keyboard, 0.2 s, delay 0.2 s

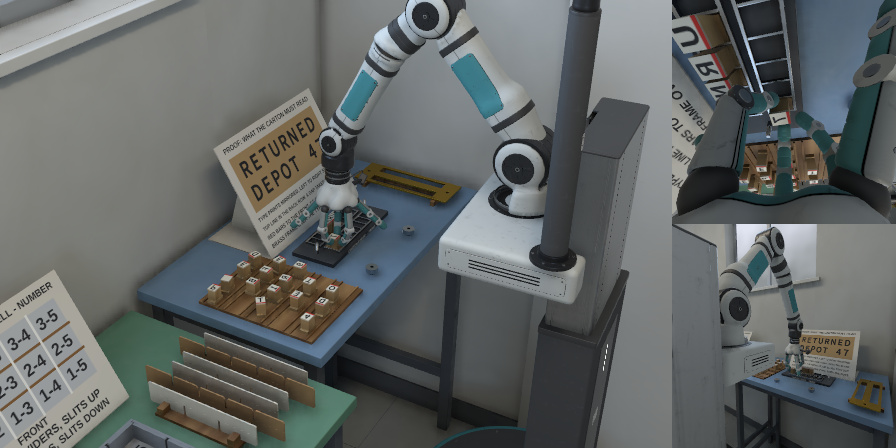R -9 1169 1893, -2 100 -6, -5 -6 -100, 31, tips 0 -24 147, 112 -36 130, 13 19 147, -14 19 147, -107 -35 135. Base. Camera 1220, 0 51 86, 100 1 0

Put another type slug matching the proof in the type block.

> a6 r12 s31 e6 j1 thumb 0 -1 0 index 1 0 -1 middle 1 1 0 ring -1 0 0 little -2 0 -1
